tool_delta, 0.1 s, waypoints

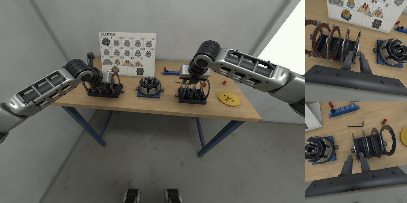R 177 312 426, 5 86 51, 100 0 -10, 22. L -235 332 463, 8 71 70, 99 0 -11, 22. Base. Head 0 47. Camera 1310, 0 73 68, 100 0 0

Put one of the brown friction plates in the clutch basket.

R500500499500499500500 L500500507501499499500 B500500500 E502499
